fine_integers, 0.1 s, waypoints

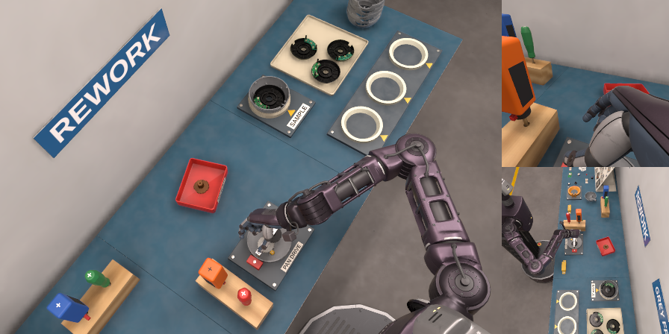R 474 -10 131, -7 59 -80, 100 9 -2, 28, tips 13 11 104, 13 67 105, 5 37 62, -8 34 56, -18 33 50. Base. Camera 254 179 1177, 31 -29 -91, -76 -65 -4
47369,-954,13136,-17620,-19104,-5646,2837,1300,1109,10447,1274,6737,10528,534,3675,6206,-805,3401,5556,-1774,3270,4996,0,0,0

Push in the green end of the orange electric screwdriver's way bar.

48859,4965,15136,-15943,-17007,-8032,2832,1306,1096,10447,1277,6744,10526,535,3677,6217,-808,3408,5574,-1748,3254,5056,24,4,2
